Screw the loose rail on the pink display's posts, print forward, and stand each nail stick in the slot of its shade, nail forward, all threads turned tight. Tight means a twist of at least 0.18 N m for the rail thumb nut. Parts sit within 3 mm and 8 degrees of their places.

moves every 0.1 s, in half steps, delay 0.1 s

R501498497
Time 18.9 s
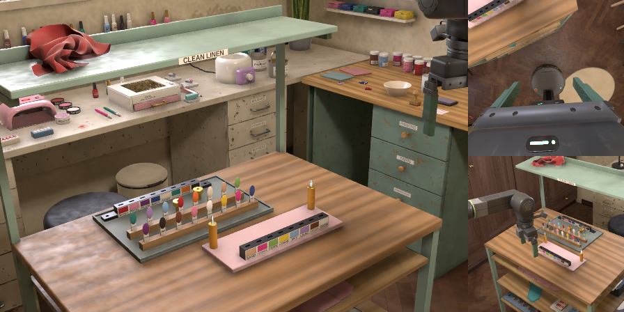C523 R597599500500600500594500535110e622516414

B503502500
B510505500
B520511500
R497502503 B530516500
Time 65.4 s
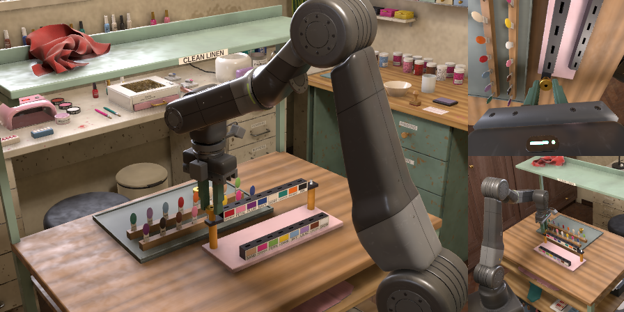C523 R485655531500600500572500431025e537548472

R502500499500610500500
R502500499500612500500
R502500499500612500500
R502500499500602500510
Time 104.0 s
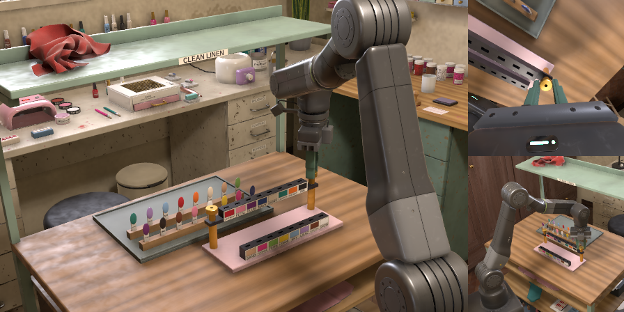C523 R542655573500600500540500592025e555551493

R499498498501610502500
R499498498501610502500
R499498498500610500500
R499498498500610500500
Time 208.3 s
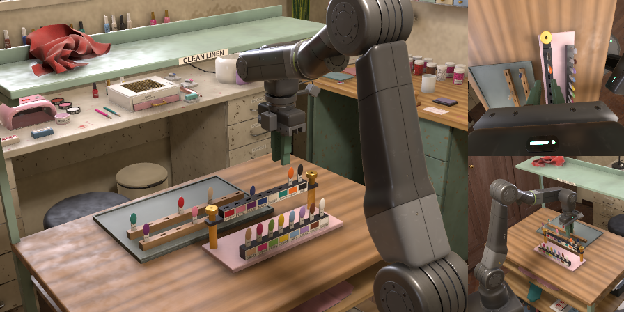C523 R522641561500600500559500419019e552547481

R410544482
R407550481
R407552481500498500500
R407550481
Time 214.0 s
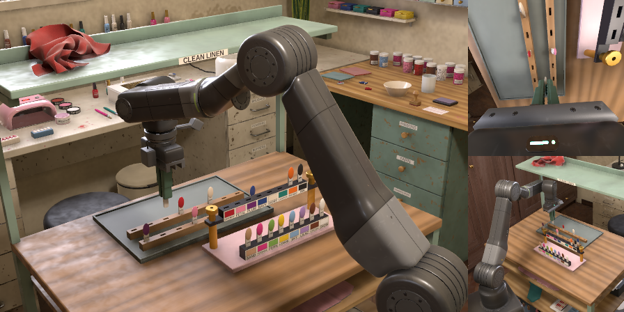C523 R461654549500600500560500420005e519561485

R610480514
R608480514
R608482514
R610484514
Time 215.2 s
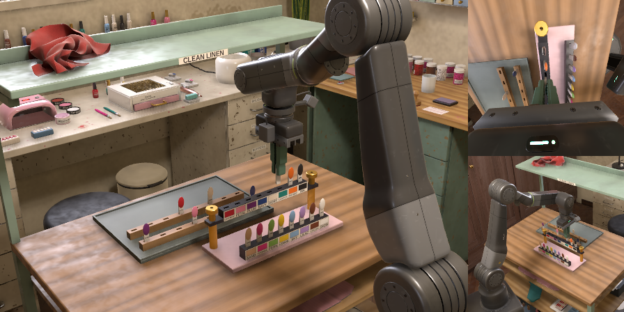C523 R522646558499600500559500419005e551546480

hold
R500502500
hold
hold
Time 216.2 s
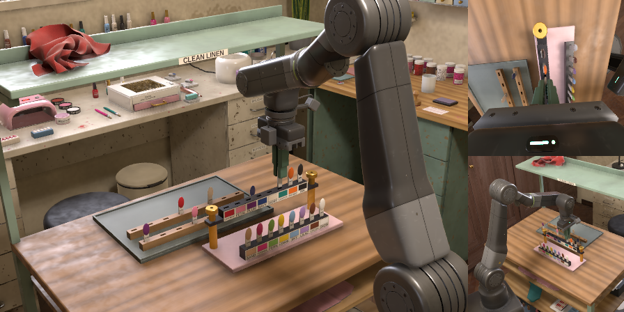C523 R523648558500600500559500419005e551547481

hold
R502500499
R503502501
R503504501
R502508499
R501510497
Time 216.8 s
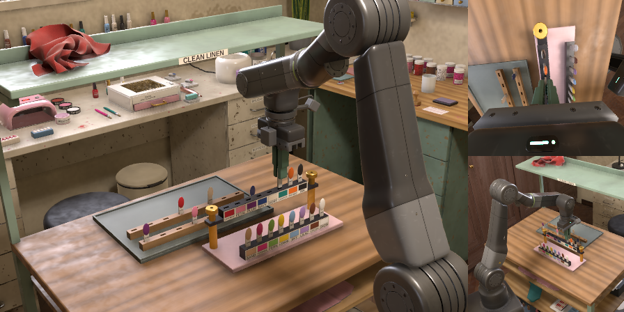C523 R523649559500600500559500419005e551547481

R501510497
R499510498
R499510498
R501510497
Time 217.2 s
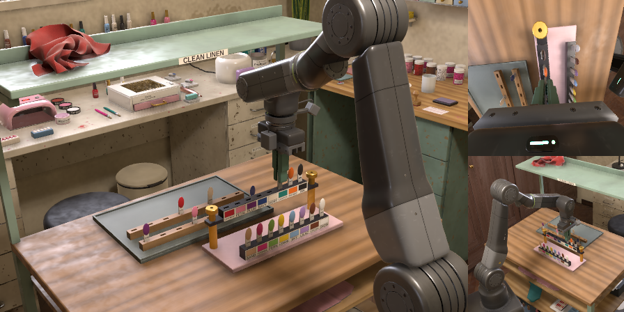C523 R523651558500600500559500419005e550547482

R501508497500500500500
hold
R501500497500500500514
R501500497
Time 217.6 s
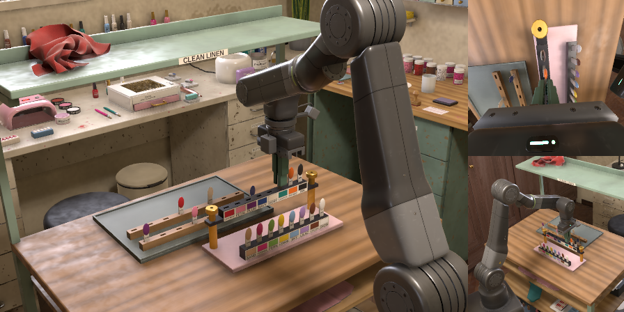C523 R523653558500600500559500419005e550548483

hold
hold
hold
hold
hold
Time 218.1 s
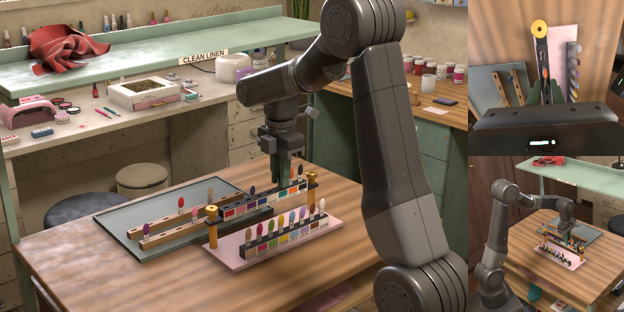C523 R523653558500600500559500419019e550548483

hold
R500472500
R500448500
R499440498
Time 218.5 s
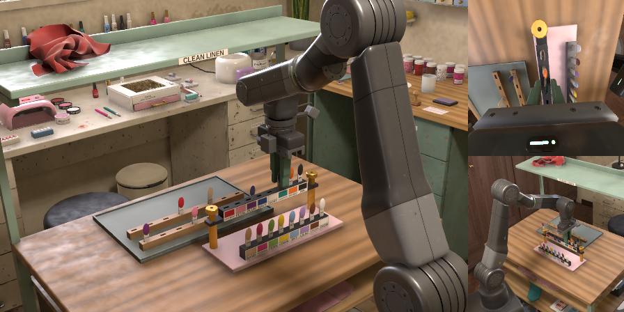C523 R523651559500600500559500419019e550547482

R494448500
R479468507
R463492517
R441514526
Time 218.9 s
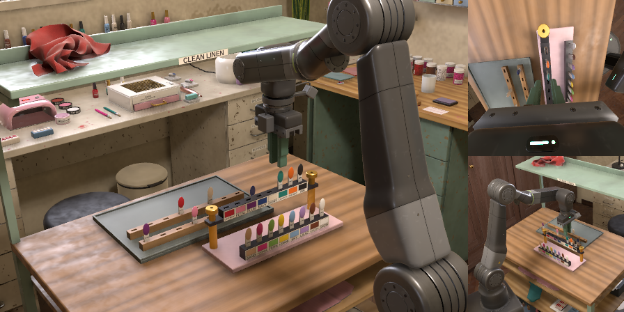C523 R521641559500600500559500419019e551546479

R426528531
R421540535500498500500
R419544536
R419544536
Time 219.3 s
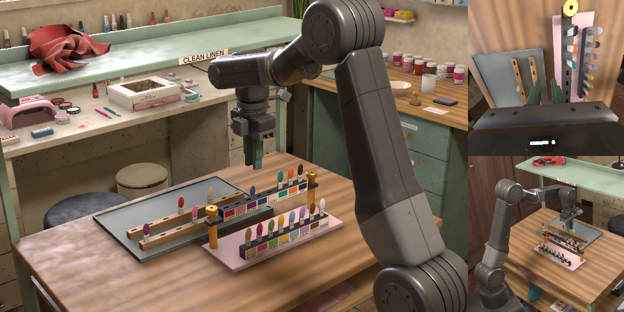C523 R506646566500600500559500420019e542552489

R419542536
R427536533
R436532528
R456524519
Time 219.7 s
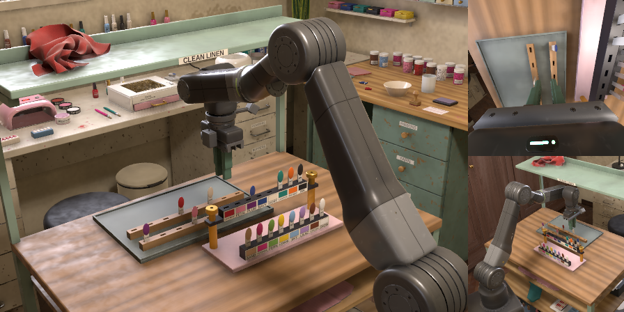C523 R488656574501600499560499420019e529563499

R474520511
R491514505
R498512501
R502506499
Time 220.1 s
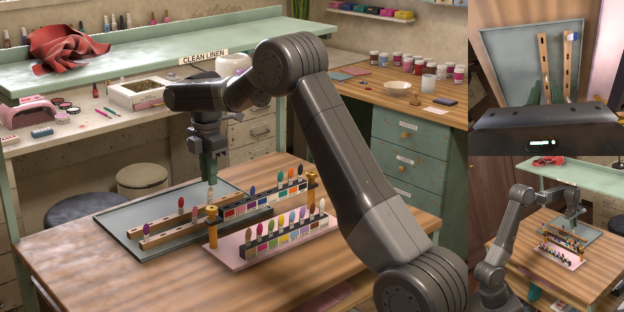C523 R481661578500600500560500420019e524569503

R502502499
hold
hold
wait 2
R503512497
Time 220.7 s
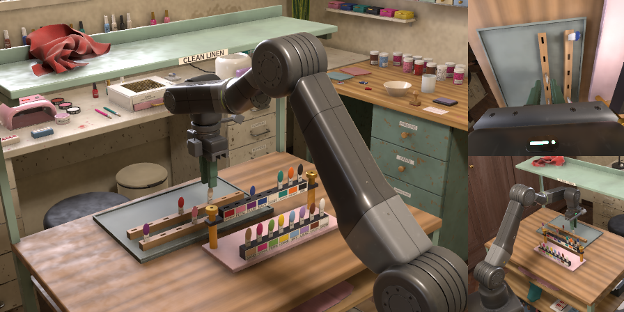C523 R481662578500600500560500420019e524569503

R503524497502498499500
R501534497
R501536497500500500500
R504532499
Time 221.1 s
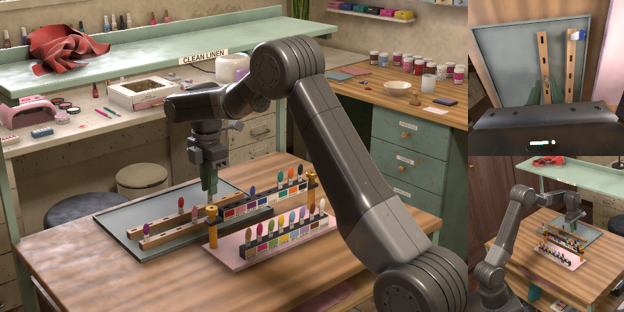C523 R481668577500600500560500420019e523570503

R502520499
R502508499
hold
R504498499500500500481
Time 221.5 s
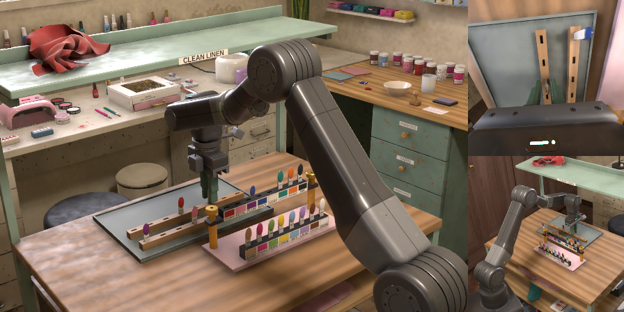C523 R481672577500600500560500420019e522572505

hold
R501500497
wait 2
R502498499
hold
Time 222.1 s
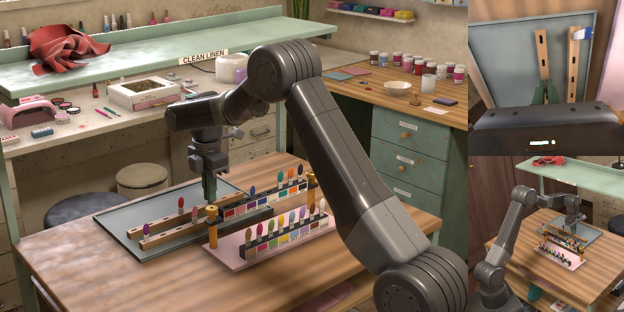C523 R481672577501600500560500420006e522572505

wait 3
R504498499
hold
hold
R502472499
R504446499
R512436492
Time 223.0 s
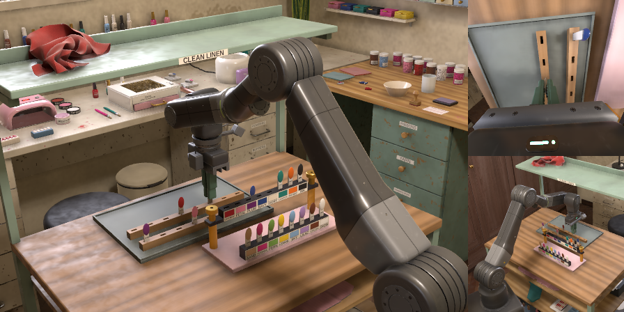C523 R481667577500600500560500420005e523570503

R523442486
R540448474
R557452462
R571458453
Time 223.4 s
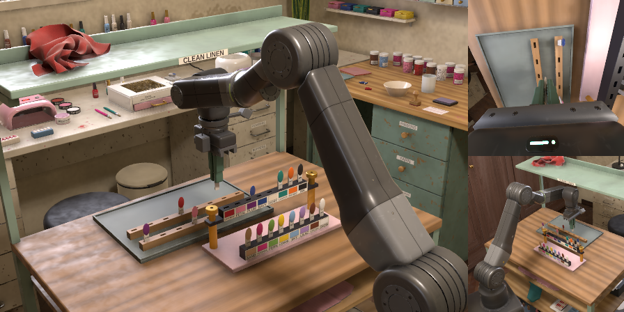C523 R487656573500600500560500420005e528564499

R578464449
R582468447500502500500
R580472448
R573480452
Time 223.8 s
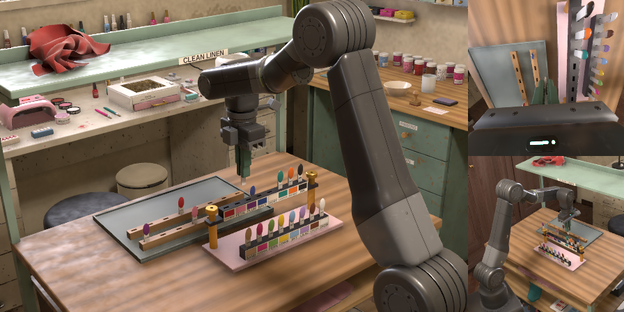C523 R504649562500600501559501420005e540553488

R564486458
R547492470
R527496480
R512504492
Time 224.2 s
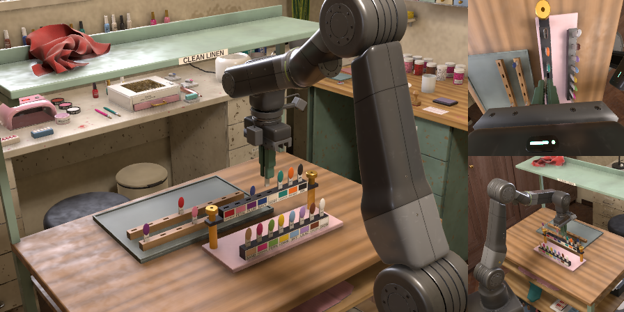C523 R516646554500600500559500420005e550546478

R505510496
hold
R501502497
R500500500
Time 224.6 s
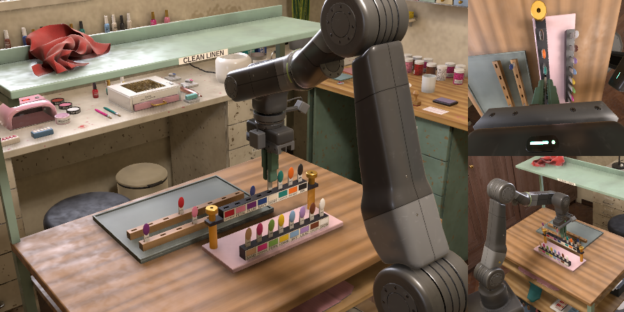C523 R517648554500600500559500420005e550546478

hold
hold
R501498497
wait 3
R501500497
R501504497
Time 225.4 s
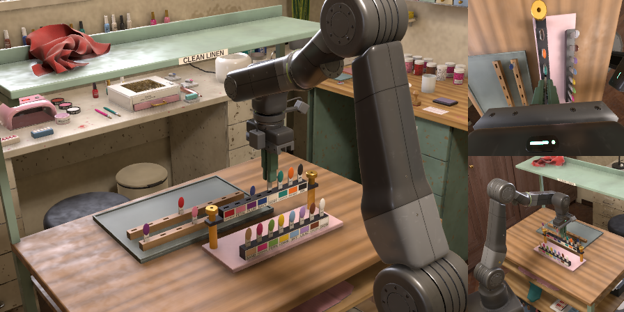C523 R517648554500600500559500420005e549546479

R501506497
R501508497
R501510497
R502510499
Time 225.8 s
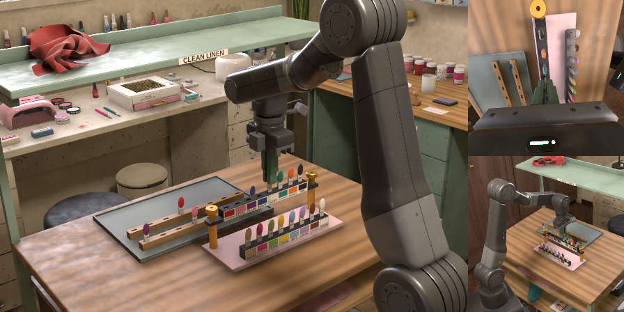C523 R517650554500600500559500420005e549547479

R501510497
R501512497
R501512497
R501508497
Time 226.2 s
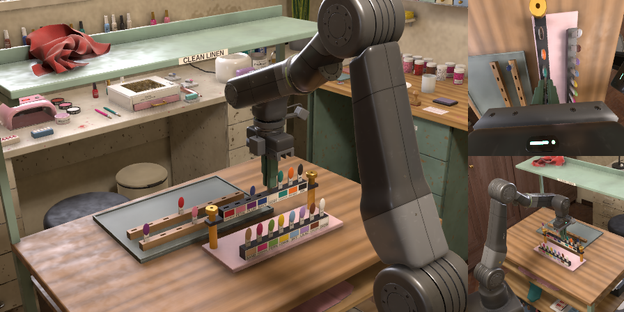C523 R517652554500600501559500420005e548547480

R501502497498500501500
R501500497498500501514
hold
R501500497
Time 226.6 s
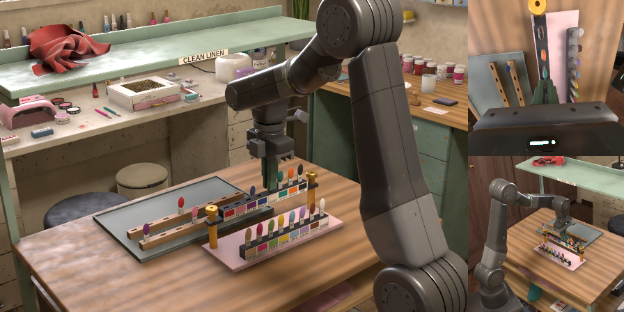C523 R517653554500600500559500419005e548547481

hold
hold
hold
hold
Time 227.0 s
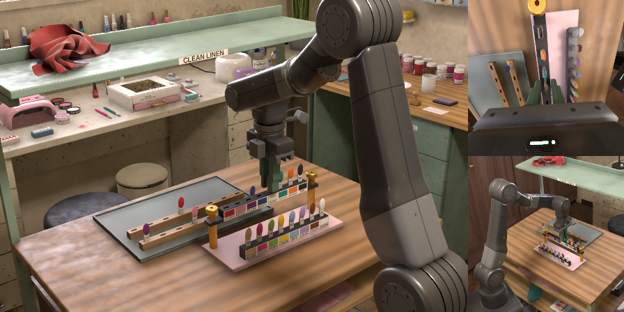C523 R517654554500600500559500420019e548547481

hold
R502472499
R502446499
R500438500
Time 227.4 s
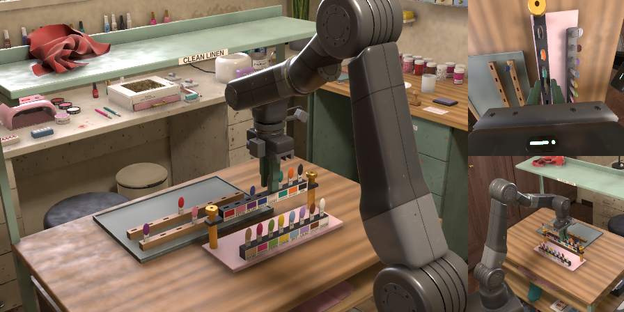C523 R517652554500600500559500420019e549547480

R497444505
R492466520
R486488539
R475516559
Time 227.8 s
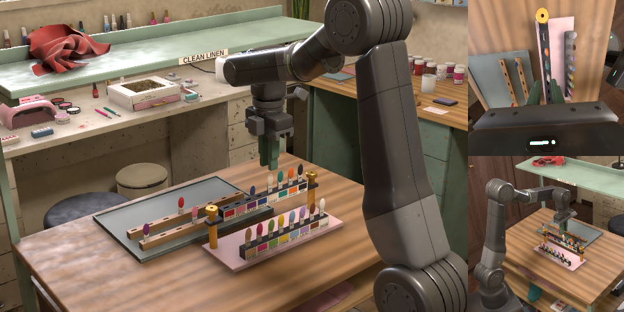C523 R516640556500600500559500420019e550546478

R470538573
R468556574
R474566566502498499500
R482568546
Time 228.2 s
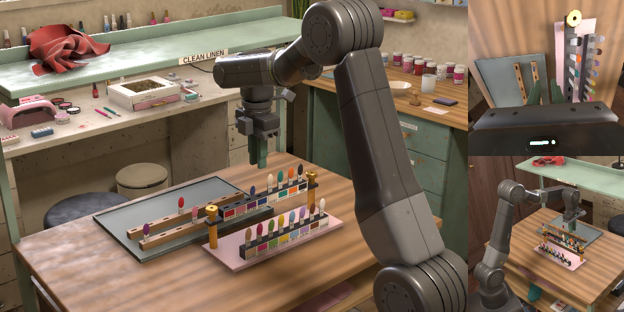C523 R510648571500600499559499420019e542554492

R490560527
R497540509
R501520502
R502506499501500502500
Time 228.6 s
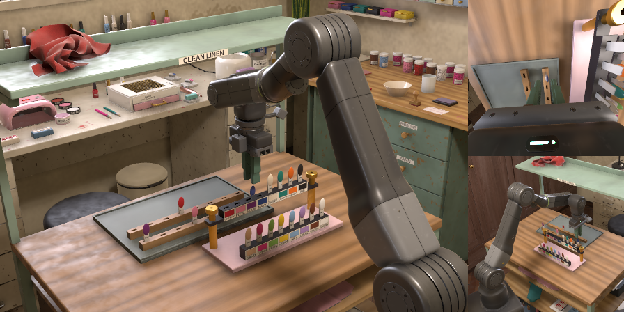C523 R507661578501600500560500420019e537561501

R502502499
hold
hold
hold
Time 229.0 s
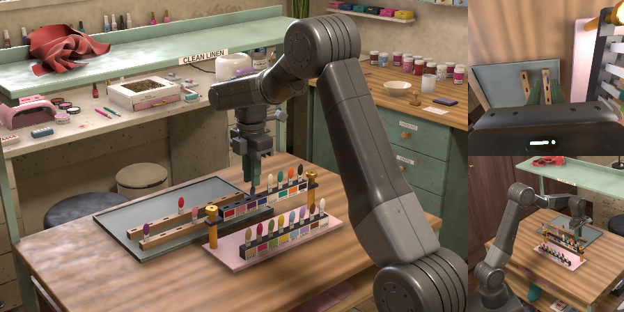C523 R507662578500600500560500420019e537561501

R499512498
R499526496
R501534496
R501536497
R502530499
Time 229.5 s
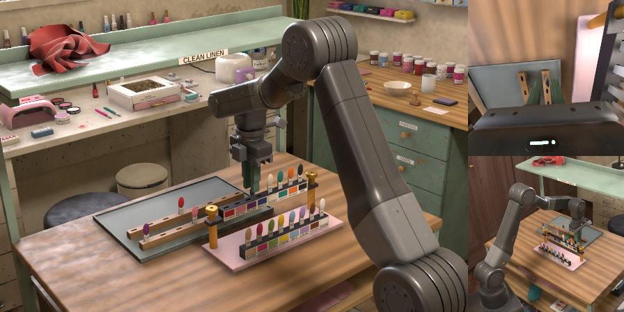C523 R506667578500600500560500420019e536562502

R502520499
R501508497
R501502497
hold
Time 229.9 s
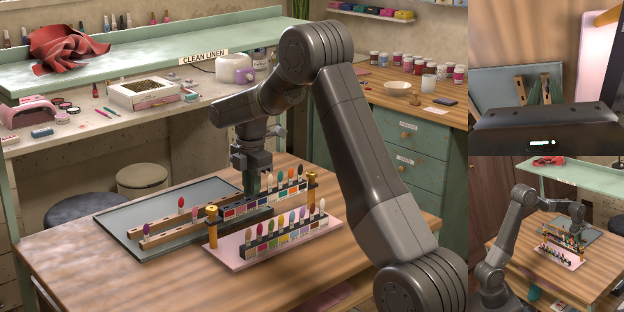C523 R507672578500600500560500420019e535564504

R502498499500500500481
hold
hold
hold
hold
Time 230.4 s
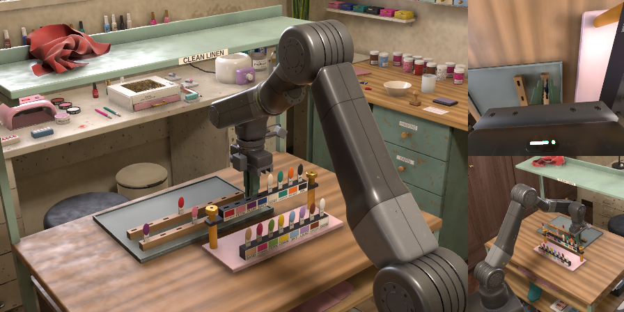C523 R507672578500600500560500420006e535564504

hold
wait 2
R502474499
R501448497
R503428489
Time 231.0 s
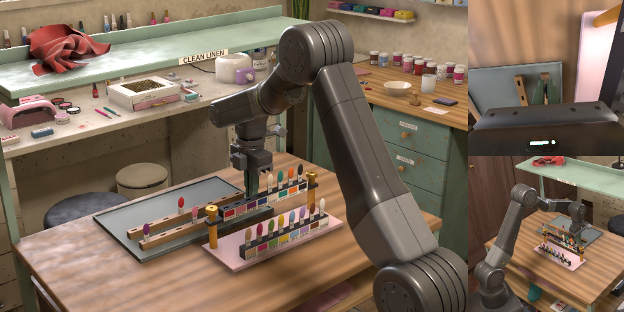C523 R507670578500600500560500420005e535563504

R502422476
R507418458
R509420440
R513430426500502500500
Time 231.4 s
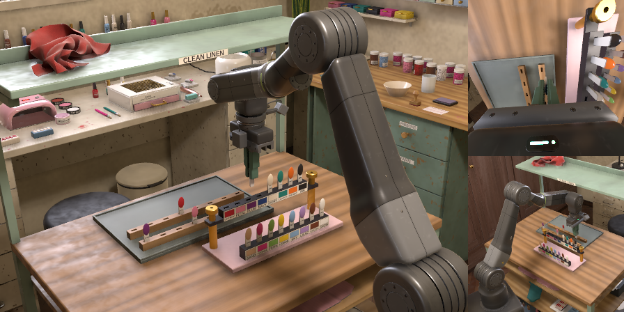C523 R507654573500600500560500420005e540556495

R513444420
R513466424
R509488434
R507516451
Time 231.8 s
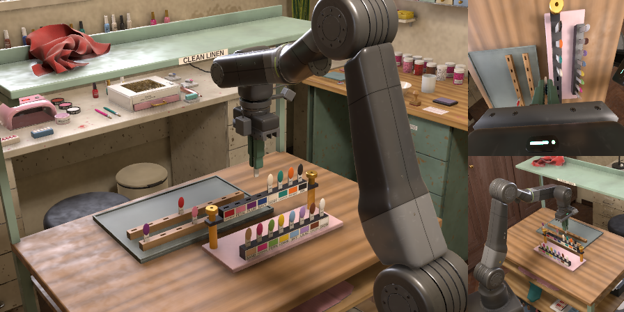C523 R509642557500600501559501420005e547547479

R504534469
R502532487
R501520497
R502508499
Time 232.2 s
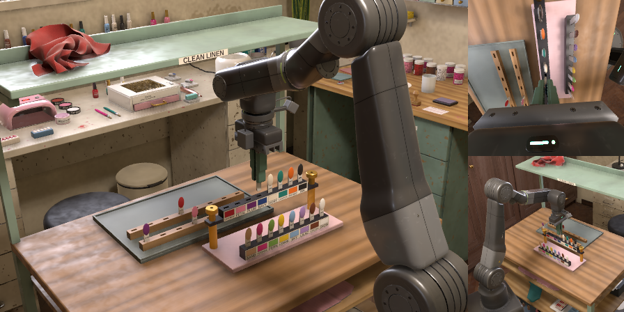C523 R510647549500600500559500420005e548546476

R502502499
hold
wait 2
R501500497
R503502497
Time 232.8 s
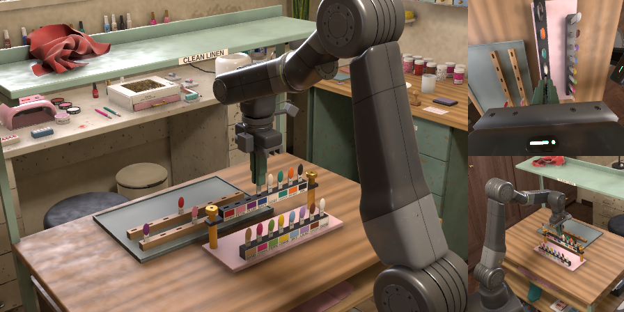C523 R510648550500600500559500420005e548546477

R503504497
R502508499
R502510499
R501510497
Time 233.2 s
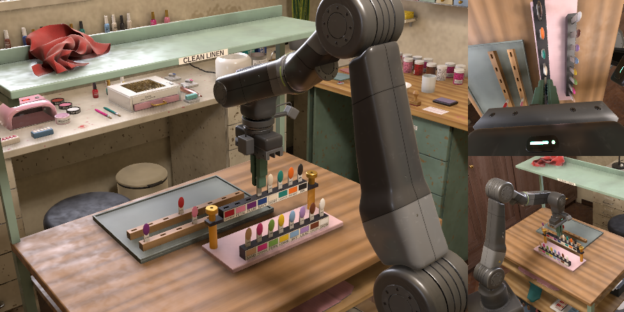C523 R510650550500600500559500420005e548546477

R501510497
R501510497
R502510499
R502508499
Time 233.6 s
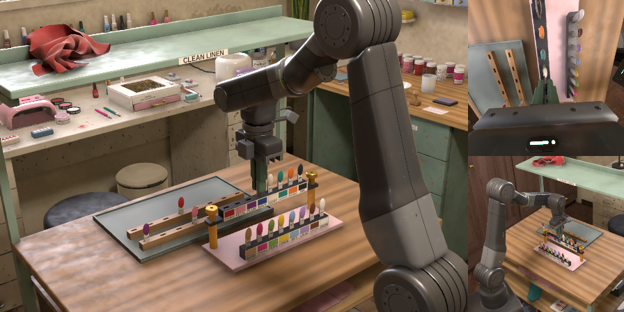C523 R510652549500600500559500420005e547547478

R501504497
R501502497500500500514
hold
hold
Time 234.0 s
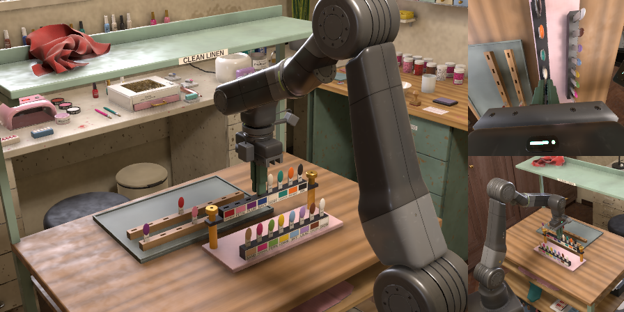C523 R510653549500600500559500420005e546547478

hold
hold
hold
hold
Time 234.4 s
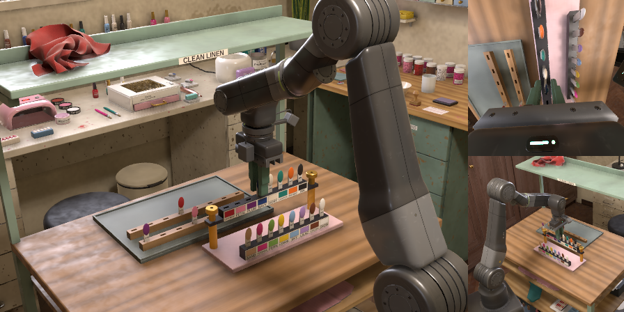C523 R510654549500600500559500420019e546547478

hold
R502478499
R502458499
R501448497
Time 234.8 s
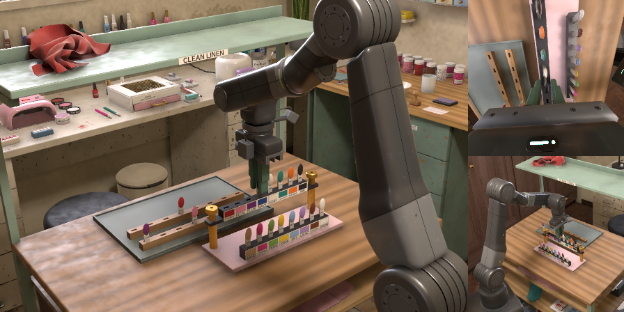C523 R510651550500600500559500420019e547547478

R499450496
R490458495
R478470492
R456484487
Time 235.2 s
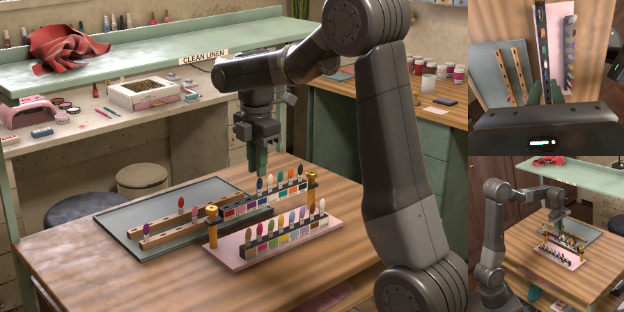C523 R509641549500600500559500420019e549545474

R435498482
R419508479
R412516477
R408522476
